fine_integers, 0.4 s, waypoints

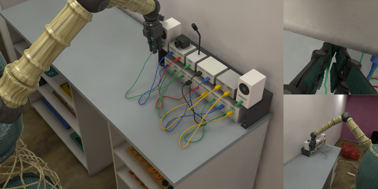R 841 -197 1000, 10 -1 -99, -5 -100 0, 11. Base. Camera -214 -1402 2202, 45 57 -68, 76 -65 -4
84126,-19705,99971,31317,-800,1642,1106,0,0,0

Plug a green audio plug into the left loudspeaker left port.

84466,-19708,99749,31332,-775,1783,4634,-9,0,2
